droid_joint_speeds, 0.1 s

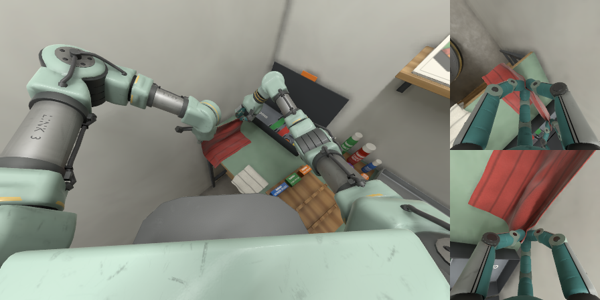R joints 55 13 -32 58 85 -101 11, 663 -110 933, 18 42 -89, 72 55 41, 0, tips 0 -8 143, 6 6 143, -5 5 142. L joints 95 13 -122 105 84 -83 -18, 538 68 956, 44 13 -89, 72 55 43, 0, tips 0 9 145, 5 -5 144, -5 -3 144. Torso joints 468. Base. Head -3 56. Camera 99 -4 1492, 55 -3 -83, -5 -100 0

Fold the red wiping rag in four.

[0.15, -0.21, 0.00, -0.62, -0.19, 0.35, -0.43, 0.87, 0.000, 0.000, 0.000, 0.000, 0.000, 0.000, 0.000, 0.000, 0.000, -0.14, 0.00, -0.05, -0.24, -0.15, 0.06, -0.14, 0.82, 0.000, 0.000, 0.000, 0.000, 0.000, 0.000, 0.000, 0.000, 0.000, 0.000, 0.000, 0.000, 0.00, 0.00, 0.00]
